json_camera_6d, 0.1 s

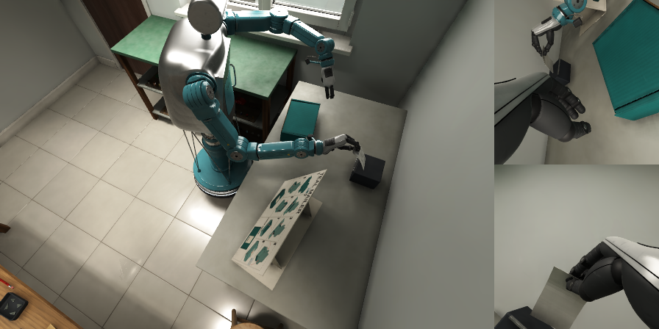R 452 -71 1009, 92 29 28, 39 -43 -82, 0, tips 15 43 123, 21 52 126, 2 52 125. L 407 -355 1214, 30 50 81, -5 -84 54, 16, tips 15 -31 125, 21 -63 126, 4 -63 125. Base. Camera 1805, -6 -51 -86
{"right": {"position": [0.452, -0.071, 1.009], "rotation": [0.113, -0.857, 0.502, 0.386, -0.428, -0.817], "gripper": 0.000, "thumb": [0.015, 0.043, 0.123], "index": [0.021, 0.052, 0.126], "middle": [0.002, 0.052, 0.125]}, "left": {"position": [0.407, -0.355, 1.214], "rotation": [-0.951, 0.208, 0.228, -0.054, -0.840, 0.540], "gripper": 0.016, "thumb": [0.015, -0.031, 0.125], "index": [0.021, -0.063, 0.126], "middle": [0.004, -0.063, 0.125]}, "base": [0.000, 0.000, 0.000]}

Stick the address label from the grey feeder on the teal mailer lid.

{"right": {"position": [0.461, -0.100, 1.008], "rotation": [0.112, -0.857, 0.502, 0.385, -0.429, -0.818], "gripper": 0.000, "thumb": [0.019, 0.068, 0.110], "index": [0.019, 0.030, 0.114], "middle": [0.005, 0.041, 0.119]}, "left": {"position": [0.407, -0.355, 1.214], "rotation": [-0.951, 0.208, 0.228, -0.054, -0.840, 0.539], "gripper": 0.017, "thumb": [0.015, -0.031, 0.124], "index": [0.021, -0.063, 0.126], "middle": [0.003, -0.063, 0.125]}, "base": [0.000, 0.000, 0.000]}
